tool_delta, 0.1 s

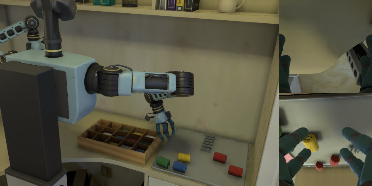R 164 709 1221, 38 91 -18, 43 0 90, 47, tips 19 -32 131, 19 31 131, -19 31 131, -19 -32 131. L -530 414 1408, 0 100 0, 92 0 -40, 112, tips 19 66 131, 19 -66 131, -19 -66 131, -19 66 131. Base. Camera 808, 1 37 93, 100 -3 0

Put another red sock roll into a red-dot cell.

R437512531501500502501t500500500i500500500m500501500r500500500 L500500500 B500500500
